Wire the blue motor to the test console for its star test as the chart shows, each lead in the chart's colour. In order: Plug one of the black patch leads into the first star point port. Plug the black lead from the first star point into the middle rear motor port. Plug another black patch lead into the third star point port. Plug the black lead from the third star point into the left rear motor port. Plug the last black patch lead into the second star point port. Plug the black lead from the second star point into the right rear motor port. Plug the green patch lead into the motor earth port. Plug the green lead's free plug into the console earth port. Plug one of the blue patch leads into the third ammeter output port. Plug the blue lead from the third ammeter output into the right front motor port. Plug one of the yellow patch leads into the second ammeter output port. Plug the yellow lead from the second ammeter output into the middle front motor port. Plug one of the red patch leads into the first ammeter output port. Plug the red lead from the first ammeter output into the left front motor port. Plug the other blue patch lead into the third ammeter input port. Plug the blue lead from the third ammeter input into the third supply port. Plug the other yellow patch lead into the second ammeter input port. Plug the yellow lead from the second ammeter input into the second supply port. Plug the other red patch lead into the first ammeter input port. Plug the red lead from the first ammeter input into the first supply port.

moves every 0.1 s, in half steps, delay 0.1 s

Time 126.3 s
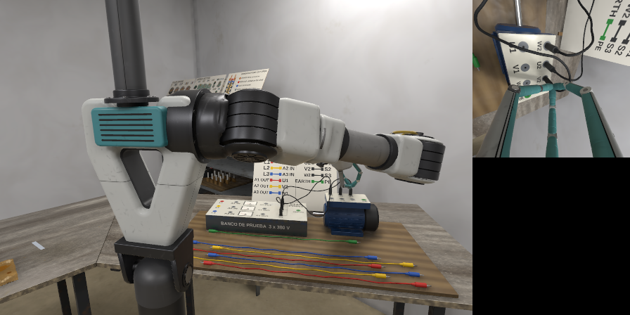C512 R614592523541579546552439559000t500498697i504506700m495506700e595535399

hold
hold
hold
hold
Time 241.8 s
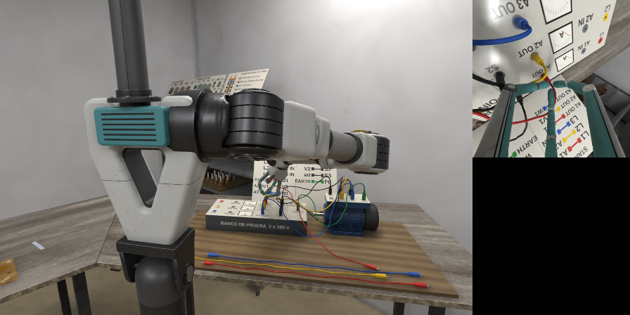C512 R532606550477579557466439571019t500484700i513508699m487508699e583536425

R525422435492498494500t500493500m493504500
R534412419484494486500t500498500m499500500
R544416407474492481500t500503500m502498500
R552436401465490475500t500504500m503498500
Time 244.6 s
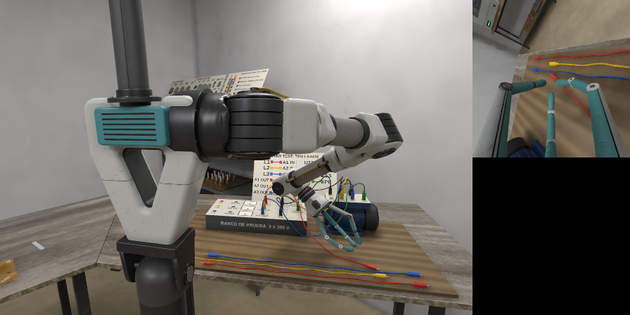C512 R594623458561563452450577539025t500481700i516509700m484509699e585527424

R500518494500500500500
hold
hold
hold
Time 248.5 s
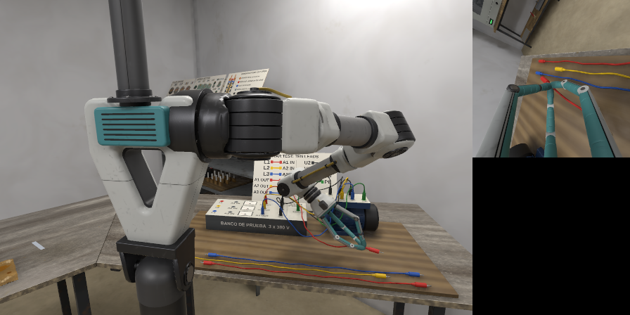C512 R597617455561564454450577540000t500497697i505501701m495501701e590522418

R501406536532526501500i459478474
R501406542536530503500t500526488
R499408546538532503500
R499414548538532503500e512446480
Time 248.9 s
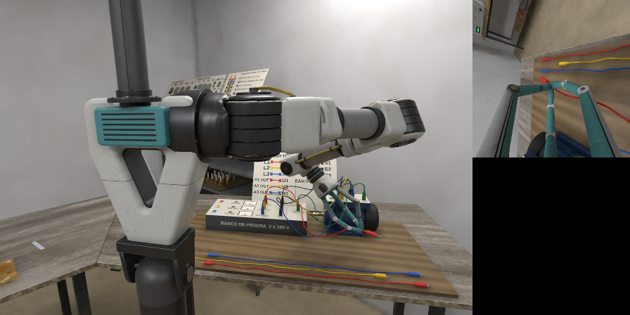C512 R597602462553574459457565563000t500497697i505501701m495501701e593515413

R497416548538532503500e508442482
R497420548538532503500e508444480
R493424546538532503500
R493426546540532503500
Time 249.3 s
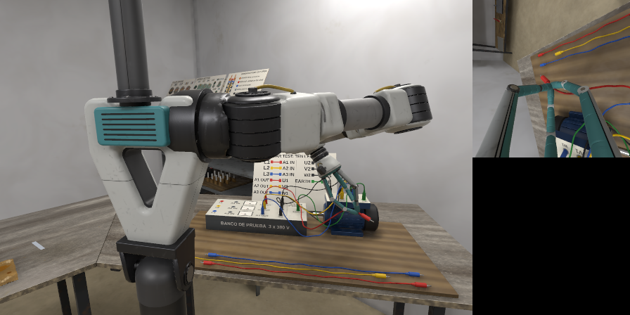C512 R597592469546582466467551579000t500497697i504501701m495502701e594507411

R491430544540532503500
R491434542540532503500
R489438542538532503500
R487440542538532503500
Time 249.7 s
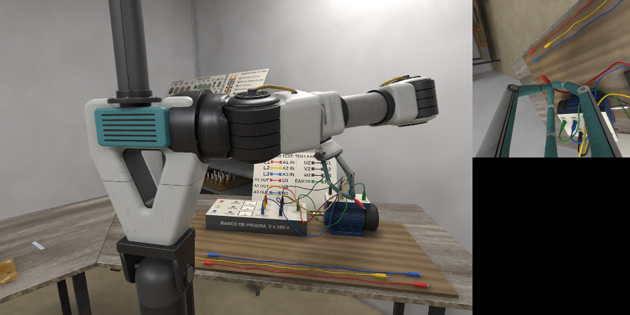C512 R595581478539590478483530594000t500497697i504501701m495502701e595504407

R485444540540532503500
R483446538540532503500
R481450536540532503500
R479454536540532503500
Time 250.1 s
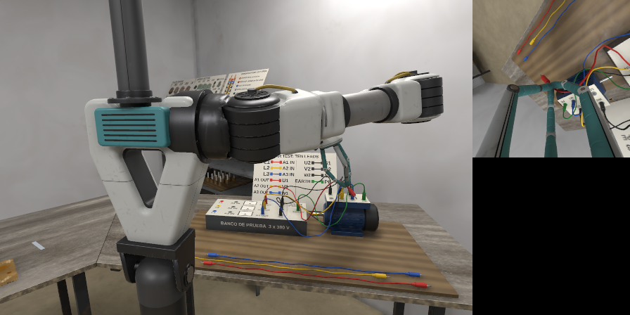C512 R593573485534594492500509600000t500497697i504501701m495502701e596502404

R477460539540530503500
R477462539540530503500e506494482
R477466537540532503500
R475468537538532503500
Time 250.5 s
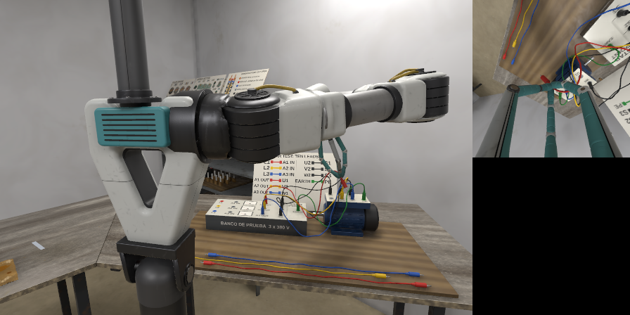C512 R590568492533594505515490598000t500497697i504501701m495502701e597501402

R475474539540532503500
R475480541540530503500
R477486543540530503500
R481492542540532505500
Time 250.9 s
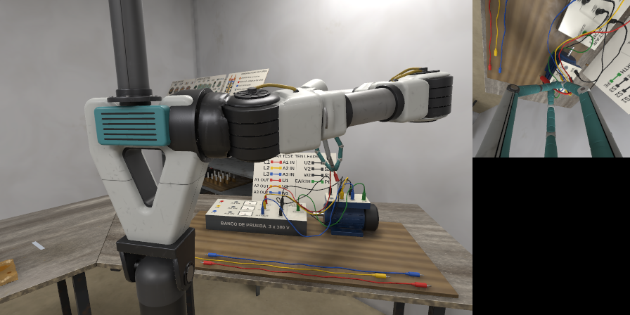C512 R587565499533592519532470590000t500497697i504501701m495502701e597502401

R485498544540532505500
R495508546540532505500
R505518544540530503500
R515534540540530503500
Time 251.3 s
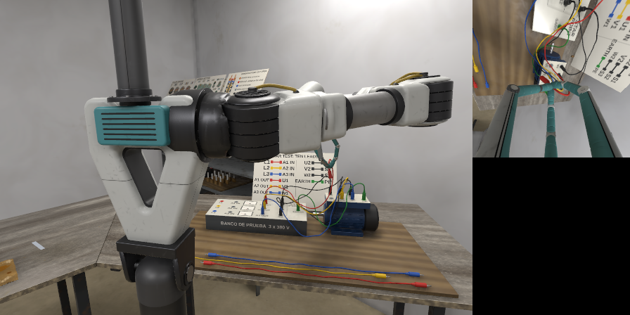C512 R586566508535588532547454575000t500497697i504501701m495502701e597505401

R521546534538530503500
R523558528534528503500
R523566524530524501500
R520566522
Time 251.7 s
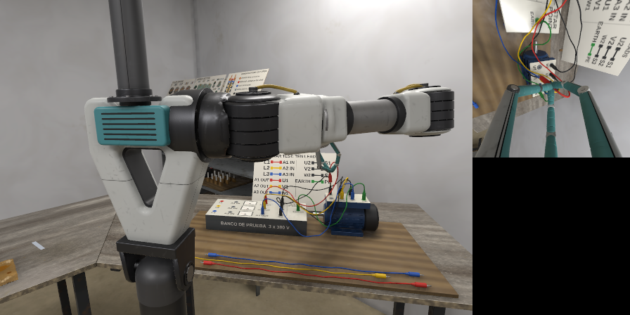C512 R590574513540581542559442557000t500497697i504501701m495502701e598511399

R516558518512508500500
R510538512
R502520504
R498506500
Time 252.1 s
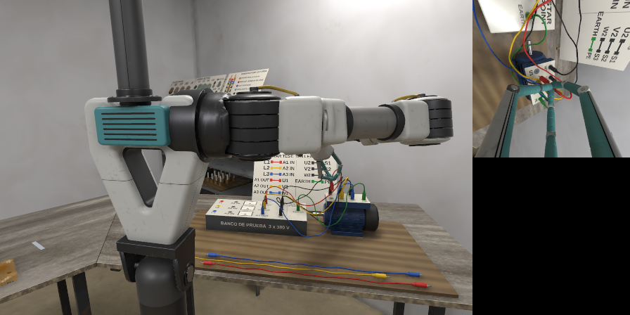C512 R593581516541579545560439552000t500497697i504501701m495502701e598515400

hold
hold
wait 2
R490502498
R484508498
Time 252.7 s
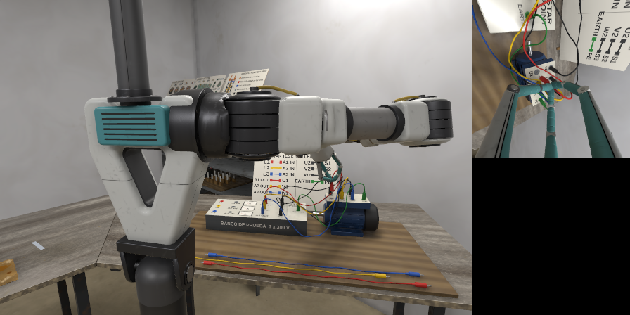C512 R593582516541579545560439552000t500497697i504501701m495502701e598515400

R484512500
R490512500
R498512502
R504512500
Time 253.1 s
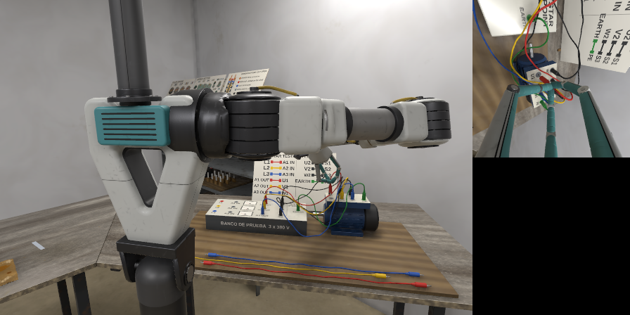C512 R591584516541579545560439552000t500497697i504501701m495502701e597516401

R506512502
R506512500
R502512498
R498512494
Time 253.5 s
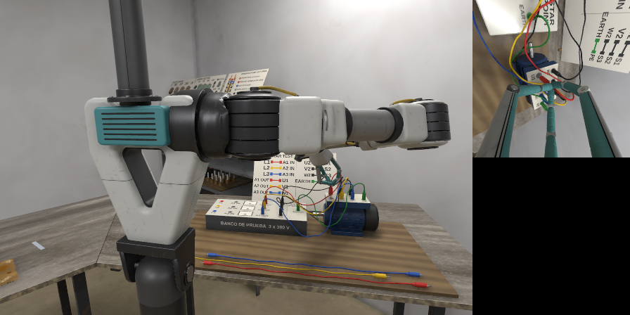C512 R592586517541579545560439552000t500497697i504501701m495502701e597517401

R496508494
hold
hold
hold
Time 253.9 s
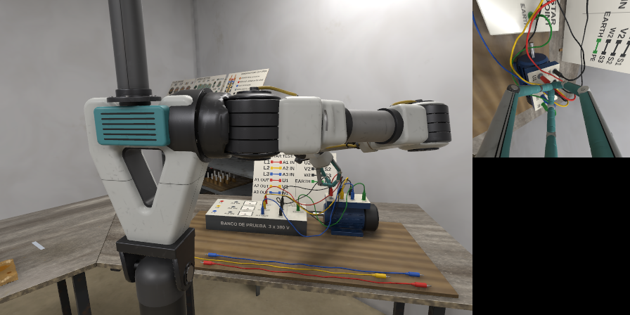C512 R592588516541579545560439551000t500498697i504502701m496502701e598518400

hold
hold
R498510494
R498520492t500532484i451472465m547473467
R496528490t500534482i449471462m549472464
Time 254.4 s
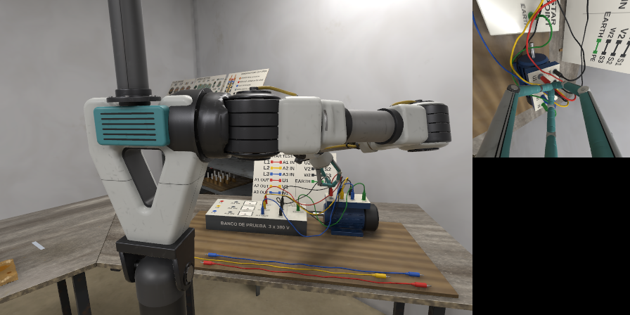C512 R592588516542579545560439551000t500499696i504503701m496502700e598518400

R496534490
R496532494e500504500
R496532494m549471464
hold
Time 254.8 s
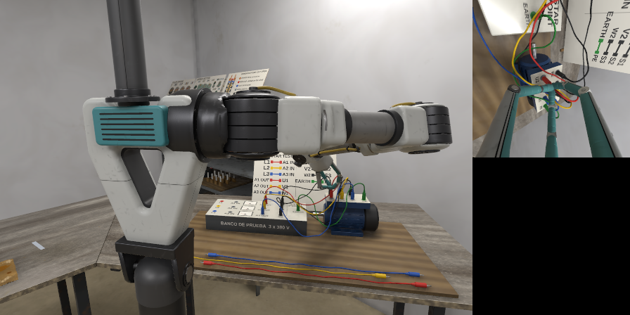C512 R592590515542578546560438551000t500501696i503504701m496504700e598518400

R498528496
hold
hold
hold
R500508496
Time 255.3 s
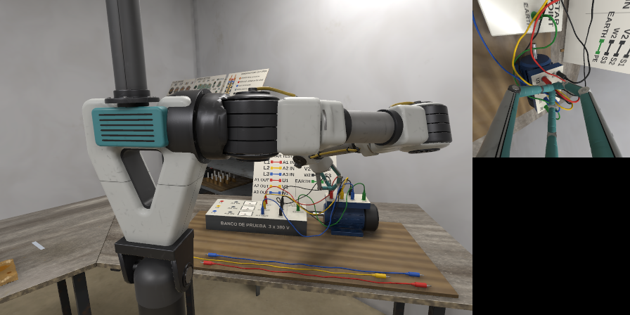C512 R592591515542578546560438550000t500501696i503505701m496504700e598518400

R500498498
R502492500
R502488500t500531483i450469463
R500492500t500521489i462476474m537477475
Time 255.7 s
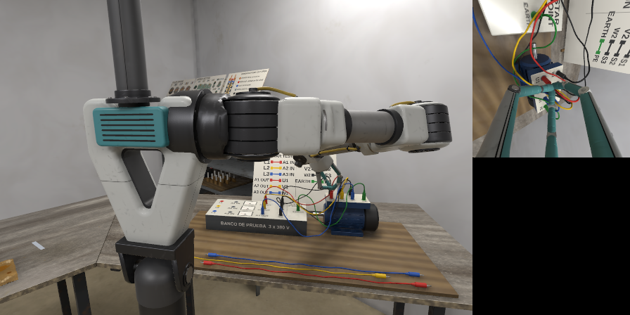C512 R592590516541579545560439551000t500500696i503503701m496503700e598518400

Rt500502499i487491491m513492492
R498498498t500488503i507503498m494503498
R496496496t500493504i504501499m497502499
R488482488t500489503i508505499m492505500
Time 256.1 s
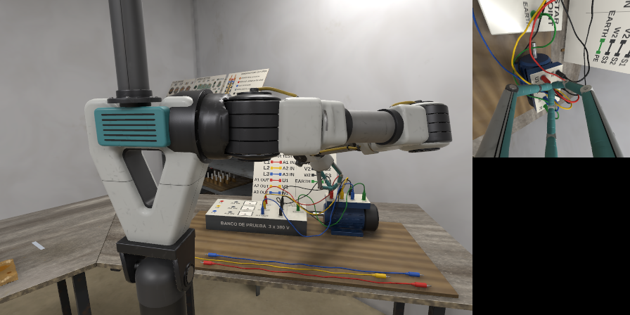C512 R593591516541579545560439552004t500491699i508504699m494504698e598518400

R480462478t500491501i510506500m487507501
R463436465498502502500i507505500m488507501
R447422451496504508500i503502501m496502501
R427422444494508518500m501499500
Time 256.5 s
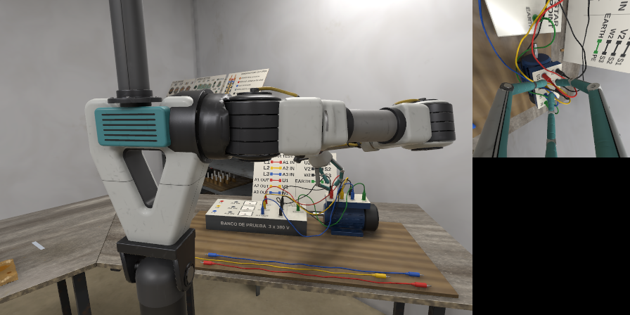C512 R588583512541580544562440551026t500482700i516509699m482511700e598516398

R411432438491514530500e506468482
R399462440487518538500e502470494
R395488444485522544500
R395514452485522544500
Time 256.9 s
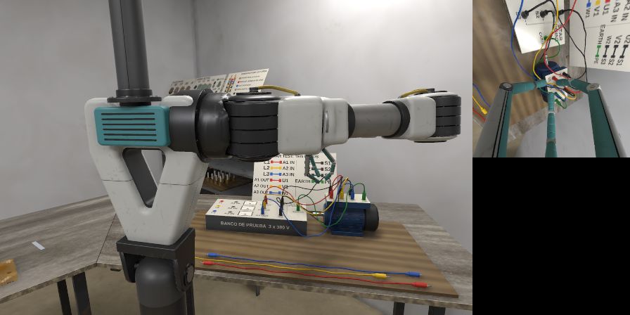C512 R571577501527589536577458548025t500482700i516509700m484509699e599511397

R397528456485522546500
R401536462485520546500
R405540464485520546500
R407542466485522546500
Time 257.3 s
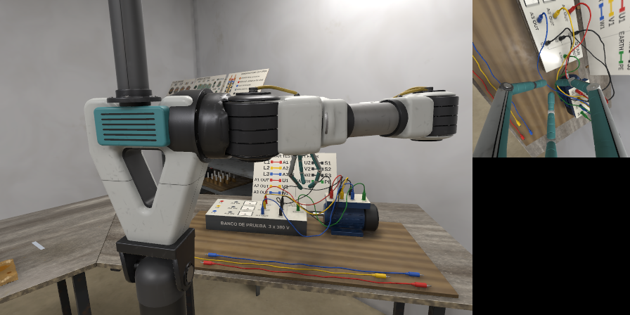C512 R557582495510596528589479541025t500482700i516509700m484509699e598512398

R409542466485522546500
R411542466485522546500
R413540466487522544500
R413542466487522544500e504518484
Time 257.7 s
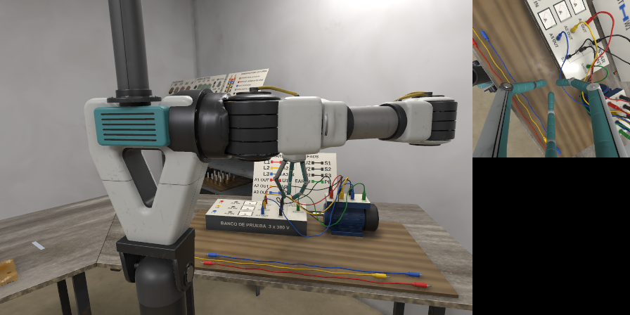C512 R542589490489597520595505531025t500482700i516509700m484509699e598515398

R411540466487520544500e506516480
R411540466487520546500
R409540464487520546500
R409542462485522546500
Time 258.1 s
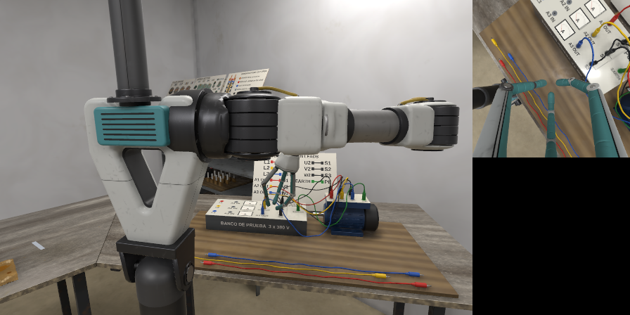C512 R527596484468593516594529519025t500482700i516509700m484509699e599518396

R409542462485522546500
R407544462487522546500
R405548462487522546500
R403554460487522546500
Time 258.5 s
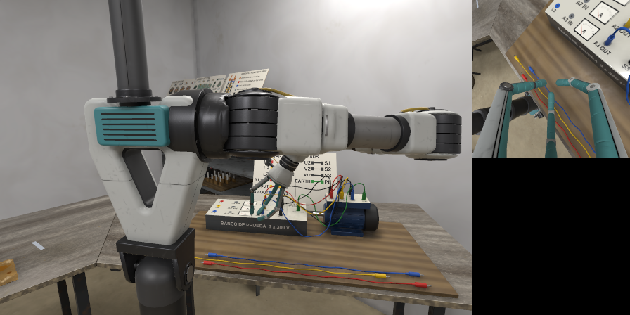C512 R512602478447584514585553505025t500482700i516509700m484509699e599523393

R403560460487522544500
R405574464487520544500e494548494
R409584468487520542500e490552502
R423590474491516534500
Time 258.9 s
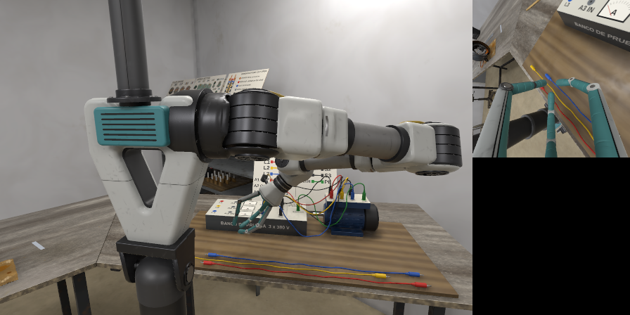C512 R496612473430570515570571492025t500482700i516509700m484509699e598531393

R440586481494512522500
R458572489
R472556493
R484534498500500502500
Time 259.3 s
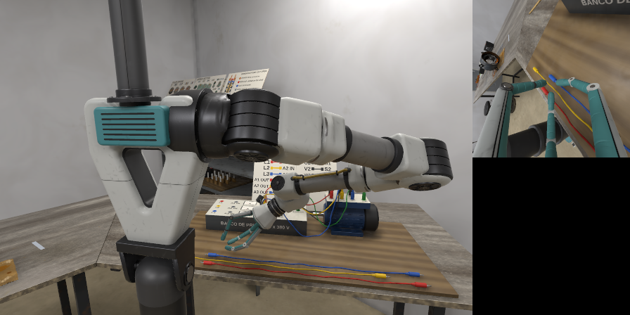C512 R488624471424563517562578486025t500482700i516509700m484509699e595538395

hold
R496504498500500500500
R496500498
hold
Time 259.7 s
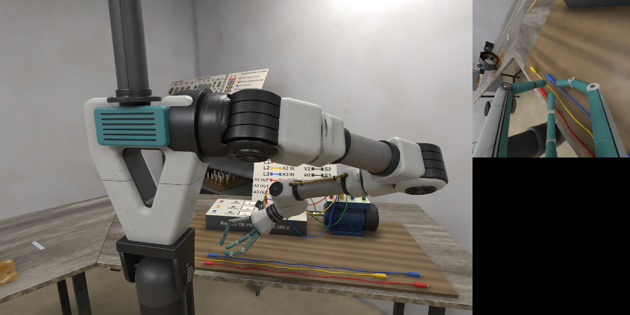C512 R487627471424563517561578486025t500482700i516509700m484509699e595540396

hold
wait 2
R486506502t500503500i497498500m502499500
R476514505t500503499i496498499m503499499
R472522507t500509497i488493496m511494496
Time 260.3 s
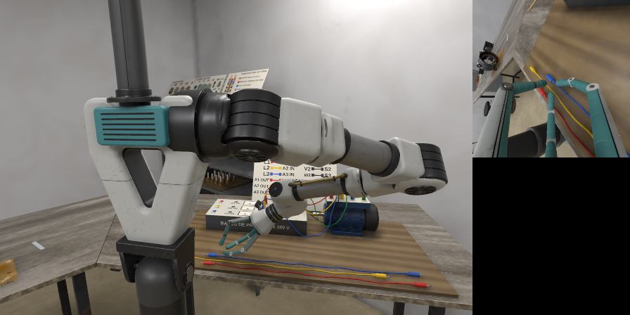C512 R486627471424563517561578486020t500484699i514508700m485508699e594540397

R476524505t500501500i499500500m501500500
R484526500t500506498i493496497m507496498
R492524500t500497502i504503502m497502503
R496522498m498501502
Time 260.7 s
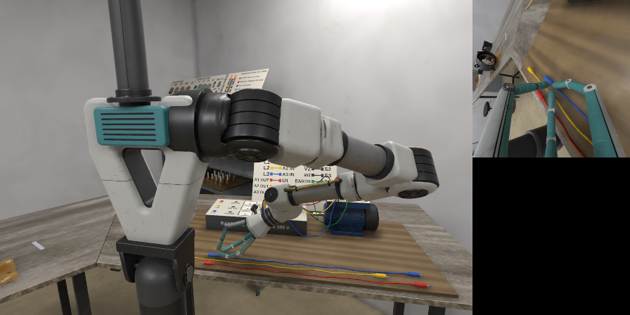C512 R483632472424563517561578486007t500489698i507504697m492505698e592543399

R496518498i505503502m496502502
R496514498t500499500
hold
hold
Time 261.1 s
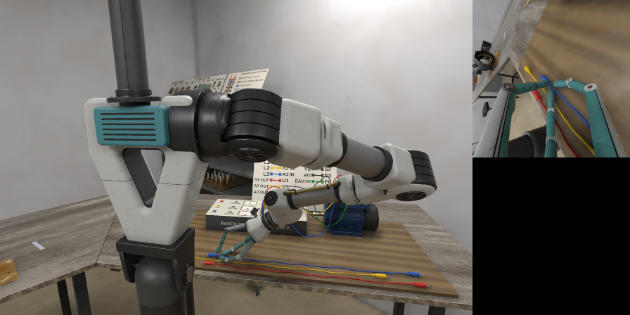C512 R483634472424563517561578486014t500486699i511505699m488505699e592545400

Rt500503500i499501501m502501501
Rt500505500i497500501m504500501
Rt500505500i497500501m505500500
Rt500505500i496500501m505500500
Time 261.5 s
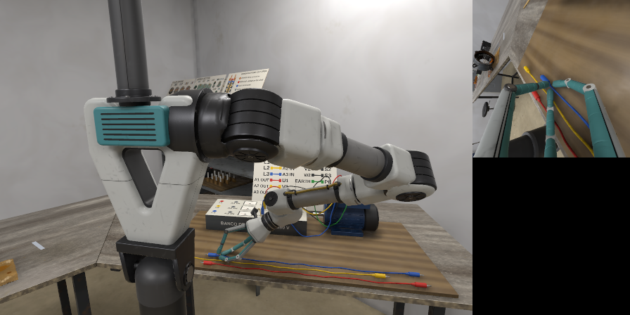C512 R483634472424563517561578486005t500491699i509503699m492503699e592545400

Rt500505500i496500500m505499500
Rt500505500i495499500m505499500
R496498498t500506500i495499500m505499500
R496492498t500507500i494499500m506498500
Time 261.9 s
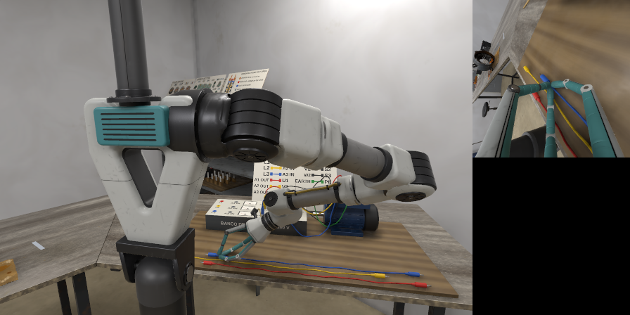C512 R483634472424563517561578486002t500494701i507502700m493502700e592545400

R496484498t500508499i493498499m507498499
R496470498i492497499m508497499
R496450498i495497498m506497498e512472494
R496426498t500513495i485491493m516491493
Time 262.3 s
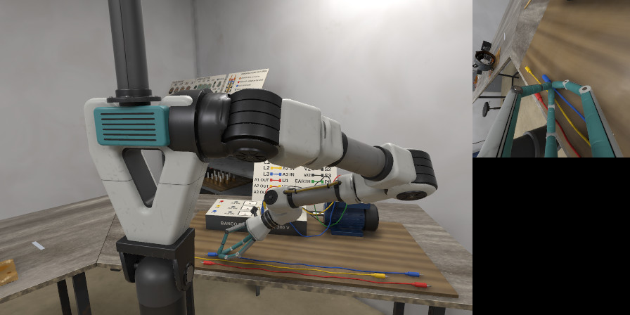C512 R483631472424563517561578486000t500496701i507504702m494504702e593543399

R496412498t500521491i475486487m525485487
R496428498t500526488i469482483m532482482
R496454498
Ri471482484
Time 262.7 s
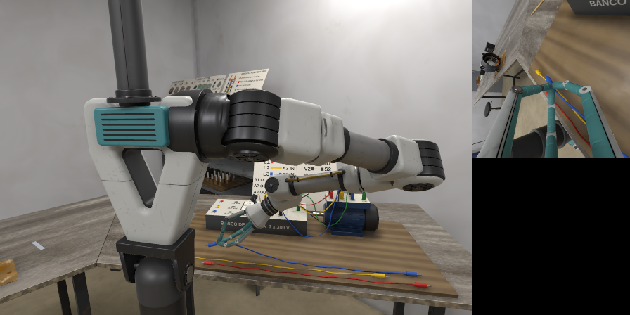C512 R483620472424563517561578486000t500498700i505504701m495504701e595538398

Rt500524489m530482483
hold
hold
hold
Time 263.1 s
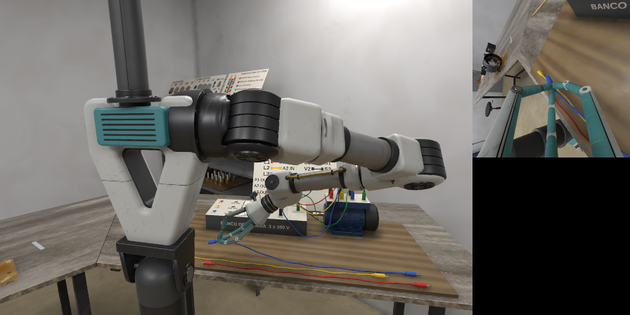C512 R483619472424563517561578486000t500498700i505504701m495504701e595538398

hold
R496500498
hold
R496500498
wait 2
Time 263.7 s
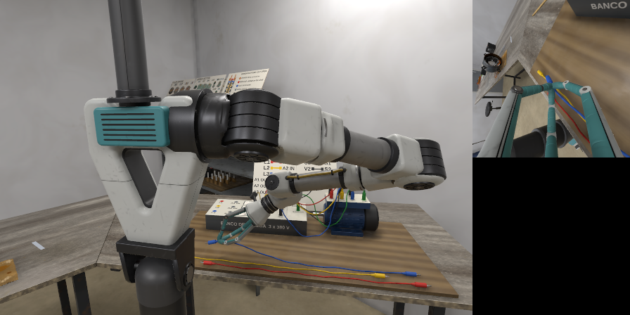C512 R483619472424563517561578486000t500498700i505504701m495504701e595538398

R498476504506492496500t500531484i463477477m538477476
R500452514510486492500t500532484i461476476m540476475
R503434526518476486500t500533483i461476475m540476474
R505430538522470482500
R507434544526464477500
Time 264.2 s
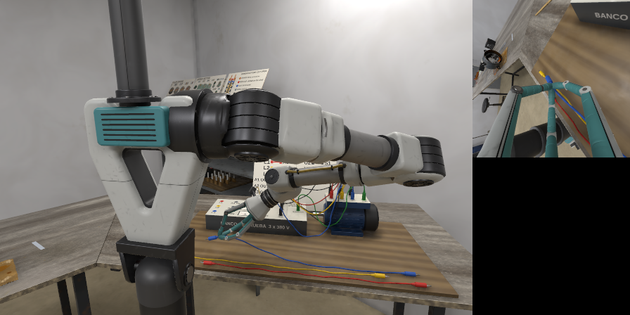C512 R484613474426565515565575496000t500498700i505504700m496504701e595534400

R507436550526462477500
R507442550527462475500e489464550
R507444550528462477500
R509448550528462477500
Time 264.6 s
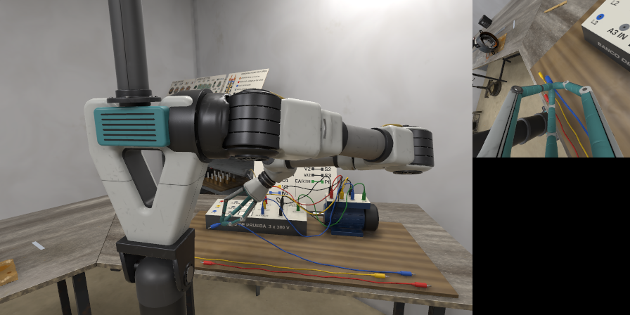C512 R486604482432572510573566520000t500498700i504504700m496504701e593529408

R509450550528462477500
R507452550527462475500
R507454550527462475500
R507456548527462475500
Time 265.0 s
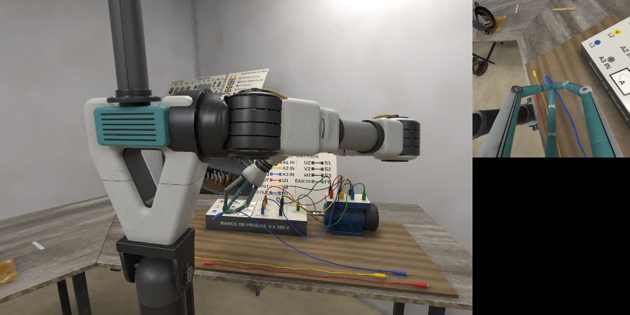C512 R488597490439579508573552544000t500498700i504505700m496504701e590525416

R509458544528462477500
R509460542528462477500
R509460542528462477500
R507462540527462475500
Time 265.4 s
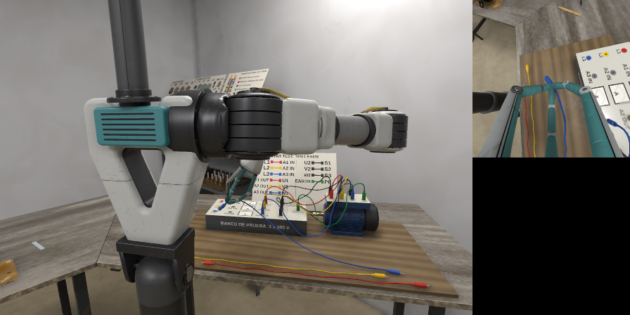C512 R491591497448585508567535565000t500498700i504505700m496504701e587521422

R507464540527464475500e485470528
R507466538528464477500e485470526
R507468536528464477500
R507470534528462477500
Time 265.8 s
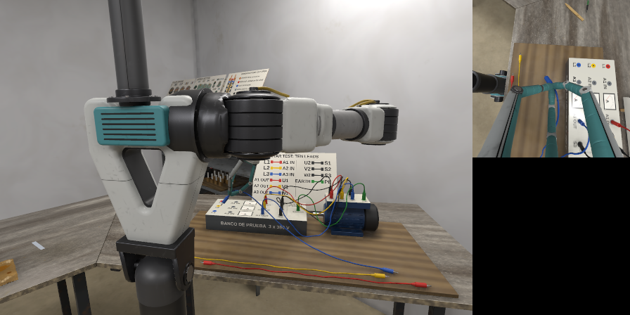C512 R493586504457589512556516581000t500498700i504505700m496504701e585516427

R507472534527462475500
R505474534527462475500
R505476534528462477500
R505480534528462477500
